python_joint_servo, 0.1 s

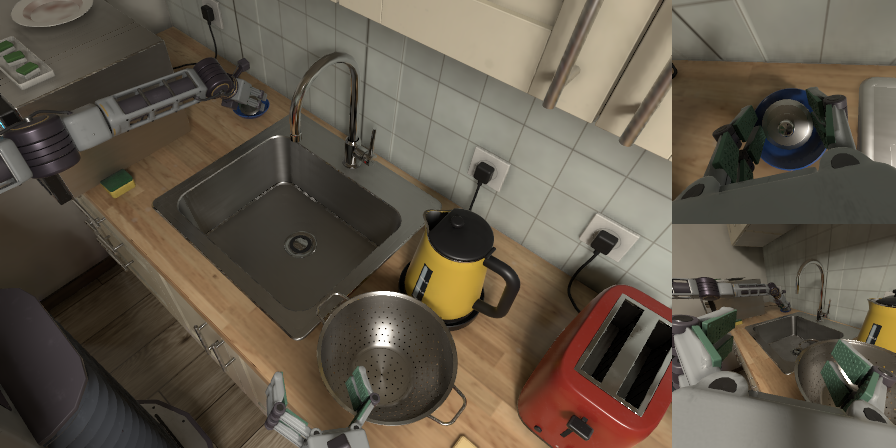R joints -5 25 46 119 -68 90 -29, 441 -401 396, 53 84 -7, 78 -52 -36, 112. L joints 79 12 -66 18 -139 49 39, 931 366 215, 62 28 -73, 41 -91 -1, 66. Torso joints 354. Camera 282 -586 1061, 45 42 -79, 69 -73 1
right.servo_j([-0.082, 0.435, 0.798, 2.074, -1.183, 1.568, -0.500])
right.gripper.move(0.112)
left.servo_j([1.371, 0.215, -1.158, 0.316, -2.425, 0.862, 0.675])
left.gripper.move(0.066)
torso.move(0.354)

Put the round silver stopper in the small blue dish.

left.servo_j([1.362, 0.235, -1.167, 0.358, -2.438, 0.872, 0.699])
left.gripper.move(0.076)
